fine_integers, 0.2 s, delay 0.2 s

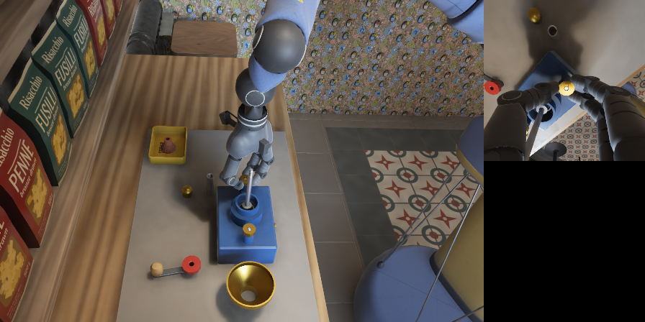R 773 -221 131, 0 0 -100, -93 -37 0, 15, tips 0 -19 175, 15 20 177, -15 18 177. Camera 1050 344 843, -29 -63 -72, -93 36 7
77341,-22080,13078,-26006,17615,-58,1523,0,-1905,17505,1517,1977,17698,-1517,1760,17660

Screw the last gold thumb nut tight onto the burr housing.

77295,-22290,13189,-17323,26206,4,40,0,1117,15894,1517,-531,16592,-1517,-510,16647
